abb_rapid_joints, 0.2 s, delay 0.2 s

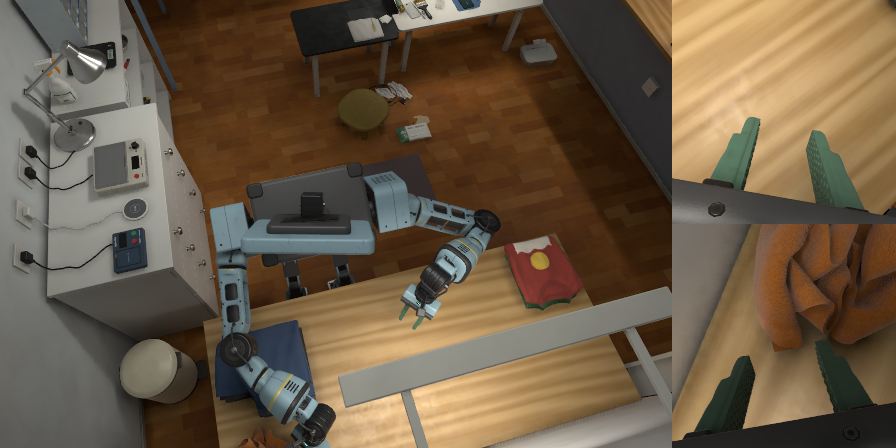R joints 107 12 -84 56 47 -87 102, 710 -185 853, 36 -38 -85, -82 -57 -9, 52. L joints 71 68 -32 139 83 -81 12, 410 237 958, 33 -38 -87, -76 -65 -1, 41. Torso joints 385. Base. Camera 704 -69 2414, -43 10 -90, 23 97 -1
T_ROB_R: MoveAbsJ [107.0,12.5,-83.8,56.2,47.2,-87.5,101.6], vmax, fine, tool0;
T_ROB_R: g_MoveTo 51.8;
T_ROB_L: MoveAbsJ [71.1,68.2,-31.6,138.9,82.5,-81.2,11.6], vmax, fine, tool0;
T_ROB_L: g_MoveTo 40.6;
Set_torso [385.4];
Set_base [0.0,0.0,0.0];

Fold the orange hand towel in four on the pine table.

T_ROB_R: MoveAbsJ [107.8,12.4,-86.0,55.2,48.6,-85.9,102.0], vmax, fine, tool0;
T_ROB_L: MoveAbsJ [71.4,68.1,-31.4,138.9,82.8,-81.5,11.7], vmax, fine, tool0;
Set_torso [383.7];
Set_base [0.1,-0.1,0.0];
